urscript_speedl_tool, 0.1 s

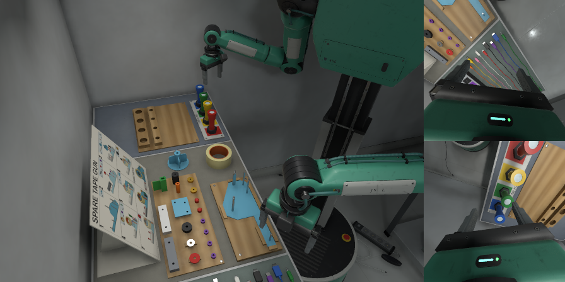R 9 733 1287, 2 100 1, -73 2 -68, 80. L 186 675 423, 0 100 0, 82 0 -57, 110. Base. Camera 929, 1 66 75, 100 -1 0

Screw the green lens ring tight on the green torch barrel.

speedl(in_tool([0.025, -0.038, 0.001, 0.00, 0.00, 0.00]), a=5) # right
rq_move(70) # right
speedl(in_tool([0.001, 0.004, 0.000, 0.00, 0.00, 0.00]), a=5) # left
rq_move(0) # left
set_base([0.000, 0.000, 0.00])
